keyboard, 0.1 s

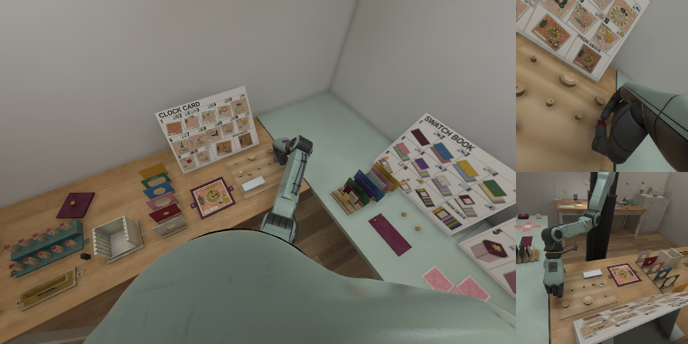R 104 812 627, -1 100 3, -32 -3 95, 5, tips 22 38 128, 24 72 130, 8 52 82, -13 49 73. Base. Camera 832, 0 83 56, 100 0 0

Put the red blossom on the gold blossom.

> r5 x2
